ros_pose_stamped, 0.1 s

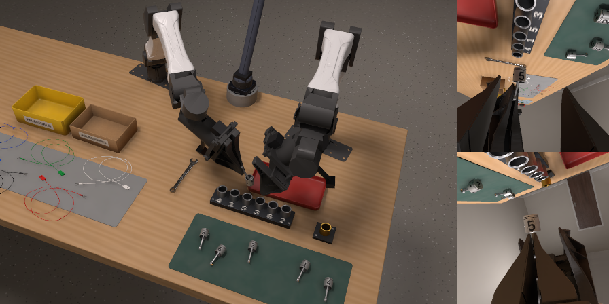R 388 213 130, 5 92 -39, -99 10 10, 4. L 393 295 145, 18 -63 -75, 97 22 5, 75. Camera 1105 586 1017, -61 -35 -71, -52 86 2
right_pose: {position: {x: 0.3878, y: 0.2130, z: 0.1296}, orientation: {x: -0.538, y: 0.635, z: 0.402, w: 0.381}}
right_gripper: {position: 0.0038}
left_pose: {position: {x: 0.3930, y: 0.2950, z: 0.1451}, orientation: {x: 0.592, y: 0.726, z: -0.200, w: 0.287}}
left_gripper: {position: 0.0750}

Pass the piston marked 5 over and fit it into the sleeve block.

right_pose: {position: {x: 0.3847, y: 0.2184, z: 0.1309}, orientation: {x: -0.542, y: 0.671, z: 0.351, w: 0.365}}
right_gripper: {position: 0.0004}
left_pose: {position: {x: 0.3905, y: 0.3162, z: 0.1339}, orientation: {x: 0.607, y: 0.729, z: -0.186, w: 0.256}}
